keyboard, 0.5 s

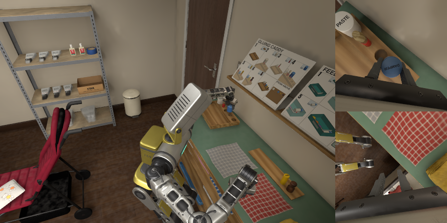R 350 921 536, 4 99 14, 97 0 -23, 34. L 543 985 1377, 28 92 27, 70 0 -72, 45. Base. Camera 1093, 0 60 80, 100 0 0

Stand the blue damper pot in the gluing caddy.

L> a9 f10 w32 q1 x4
